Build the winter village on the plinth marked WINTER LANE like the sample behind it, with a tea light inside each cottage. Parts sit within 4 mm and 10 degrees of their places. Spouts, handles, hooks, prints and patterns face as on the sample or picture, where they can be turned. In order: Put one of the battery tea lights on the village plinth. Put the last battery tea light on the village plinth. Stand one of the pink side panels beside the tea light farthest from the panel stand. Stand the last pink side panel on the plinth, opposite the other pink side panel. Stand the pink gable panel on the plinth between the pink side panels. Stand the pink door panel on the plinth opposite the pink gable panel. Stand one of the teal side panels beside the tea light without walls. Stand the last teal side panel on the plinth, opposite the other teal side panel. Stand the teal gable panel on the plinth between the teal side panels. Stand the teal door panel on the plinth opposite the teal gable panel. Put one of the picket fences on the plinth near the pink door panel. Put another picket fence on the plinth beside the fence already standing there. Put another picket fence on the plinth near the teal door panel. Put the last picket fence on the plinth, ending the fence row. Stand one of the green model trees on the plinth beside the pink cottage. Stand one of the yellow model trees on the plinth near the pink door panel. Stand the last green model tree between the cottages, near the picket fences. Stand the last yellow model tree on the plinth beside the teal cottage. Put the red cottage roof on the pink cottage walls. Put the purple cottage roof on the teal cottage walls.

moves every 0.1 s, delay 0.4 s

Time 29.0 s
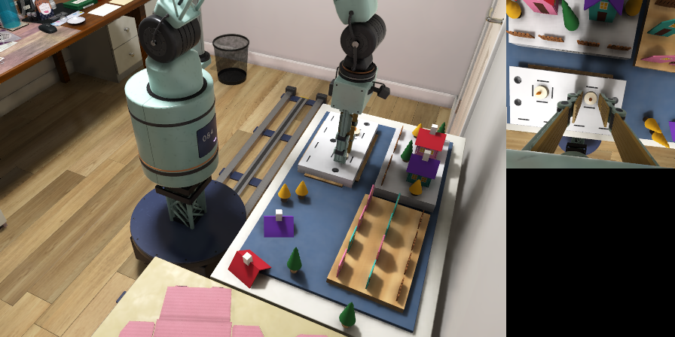C541 R562691495500600500456500410041e515503523

R500494500
R500487500500500500475
R500477497500497500500
R500472491500493500500
R500469480500486500500
R501471470500479500500
R501479460500472501500
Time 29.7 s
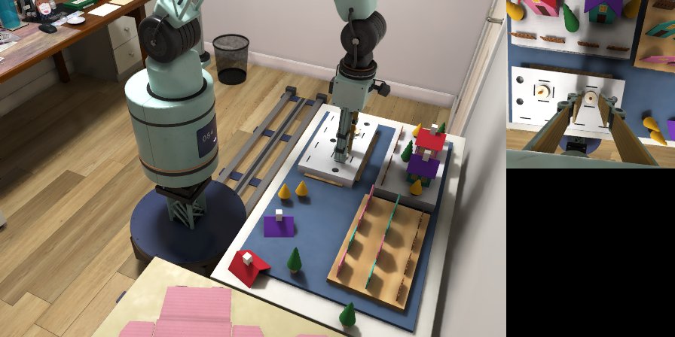C541 R562689496500600500456500410041e513501524

R501487454500467501500
R501495450500464500500
R500498450499464500500
R500500450498464500500
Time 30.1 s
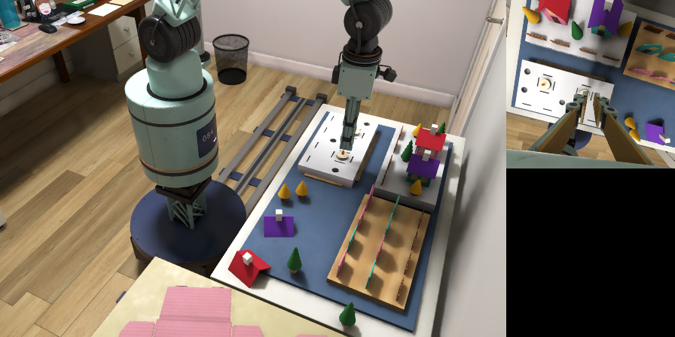C541 R563677488501600500473500404016e504496525

R501501450498465500500
R501501449498464500500
R501502450498465500500
R501505452498466500500
